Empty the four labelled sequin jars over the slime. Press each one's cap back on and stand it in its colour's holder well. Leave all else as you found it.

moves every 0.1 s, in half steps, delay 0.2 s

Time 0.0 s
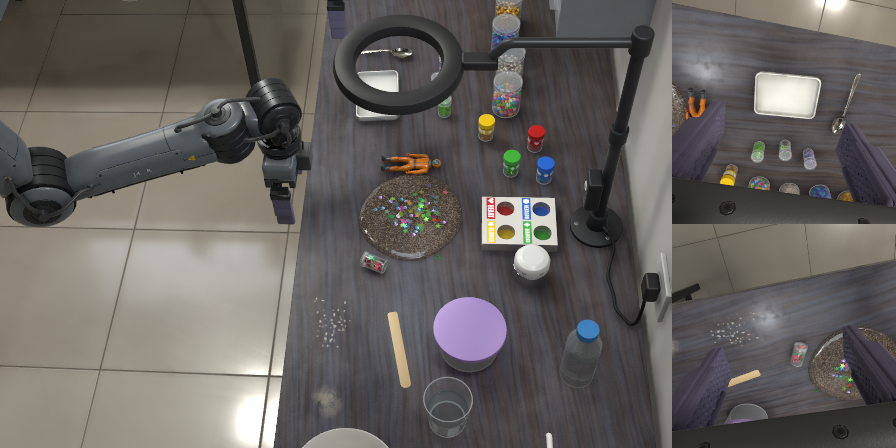C555 R456823489500600500508500600094e370773460 L477818590500600500508500600094e388771579

hold
R500504500 L500504500
R500516500e500516500 L500516500e500516500
R500530500e500532500 L500530500e500532500
R499542498e500540500 L497542499e500540500
R500550500e499540498 L500550500e499540498
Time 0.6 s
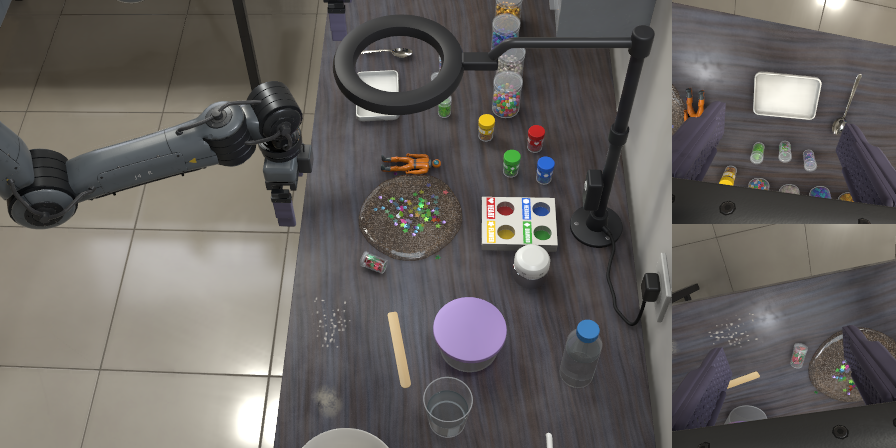C555 R456826489500600500508500600094e370774460 L478820590500600500508500600094e388772579

R500546500e500540500 L500548500e500540500
R500538500e500540500 L500540500e500540500
R500540500e500540500 L500538500e500540500
R500540500e500540500 L500538500e500540500
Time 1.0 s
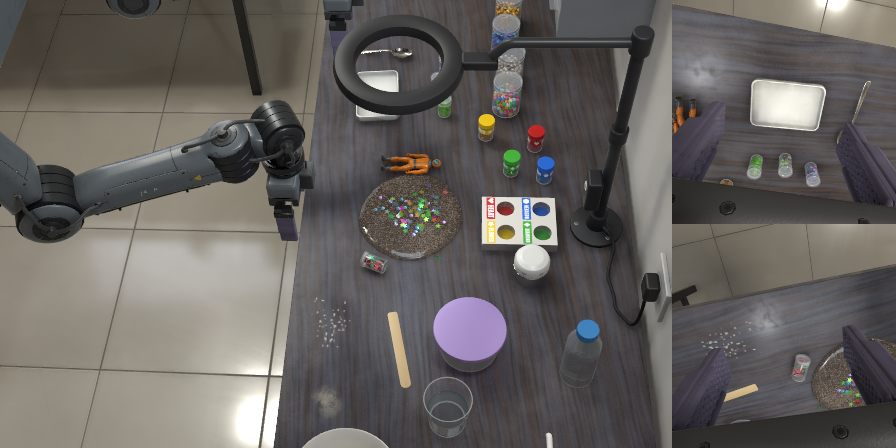C555 R456835488500600500508500600094e370783460 L477830590500600500508500600094e388781579

R500538500e500540500 L500538500e500540500
R500540500e500540500 L500540500e500540500
R500538500e500540500 L500538500e500540500
R500534500e500540500 L500536500e500540500
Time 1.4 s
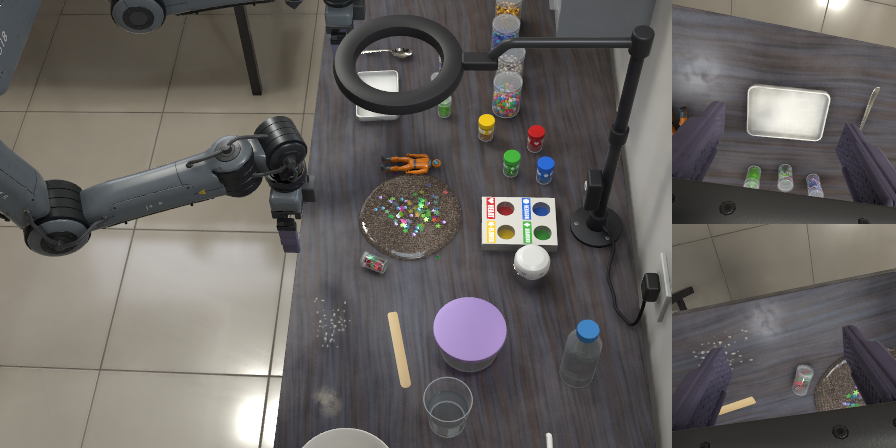C555 R456845489500600500508500600094e370792460 L477840590500600500508500600094e388790579

R500526500e501540502 L500526500e501540502
R500512500e501524502 L500512500e501522502
hold
hold
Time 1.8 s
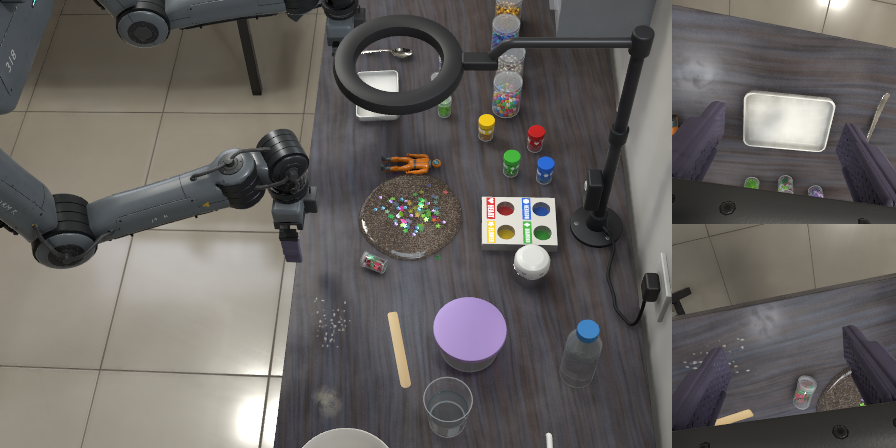C555 R456852488500600500508500600094e370801460 L477847590500600500508500600094e388799579

hold
R500502500
hold
B505500500
B514500500
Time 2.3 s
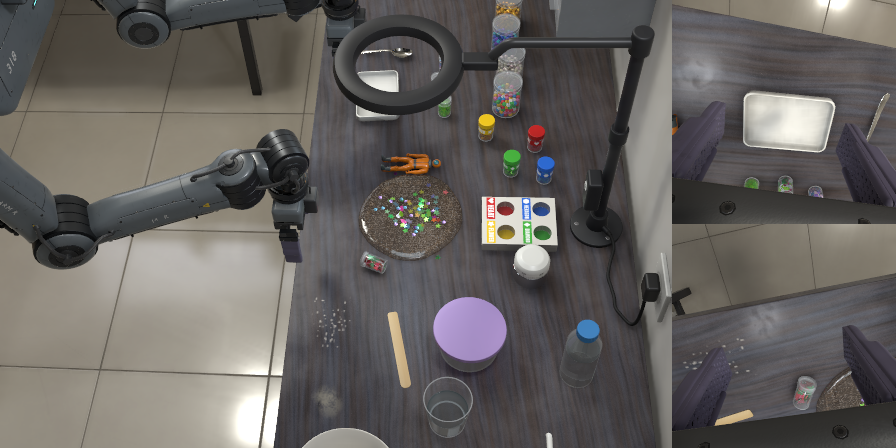C555 R456852489500600500508500600094e370802460 L477846590500600500508500600094e388800579

B526500500
B537500499
B546500499
B554500499
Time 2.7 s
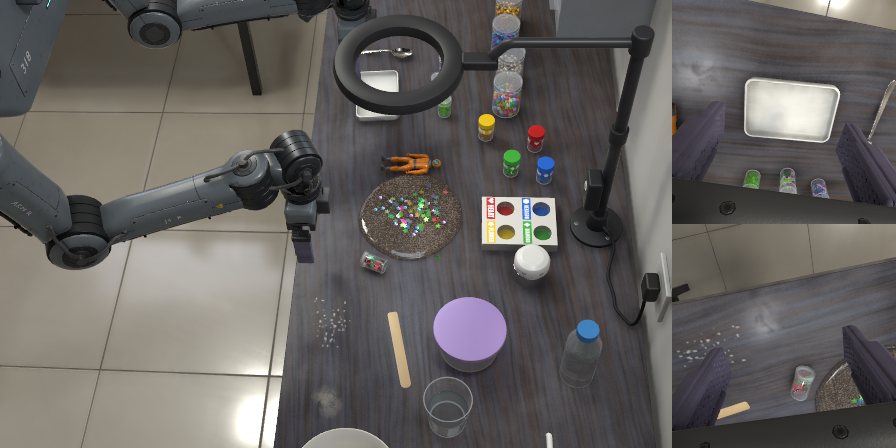C555 R463852488500600500508500600094e376802460 L485847590500600500508500600094e394800579

B559501500
B563501500
L503500501 B564500499
B563500499
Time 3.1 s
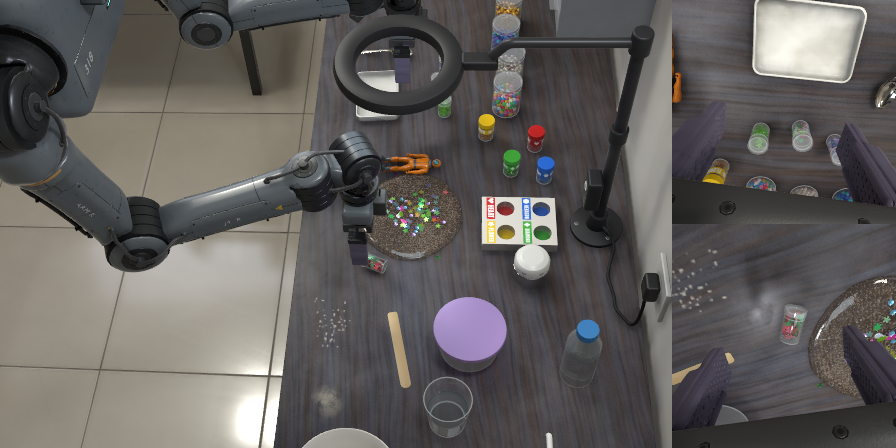C555 R488852486500600500508500600094e399802458 L510847587500600500508500600094e417800577

B560500499
B554500499
B547500499
B538500500
